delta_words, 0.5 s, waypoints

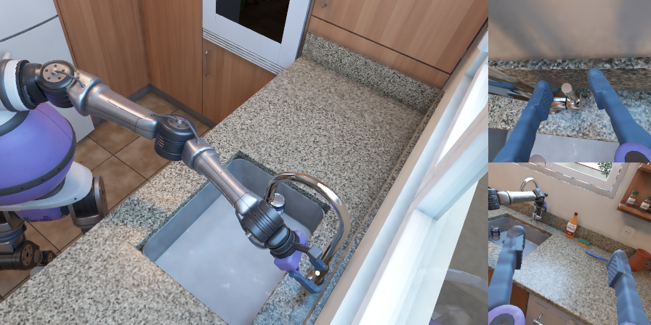R -640 504 395, 96 7 -28, -28 -2 -96, 100. L 246 782 321, 69 67 -28, -37 0 -93, 44. Camera 1829, 7 76 64, 100 -10 0

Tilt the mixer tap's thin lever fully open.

R right 0 L right 0 tipaway 0 close 44
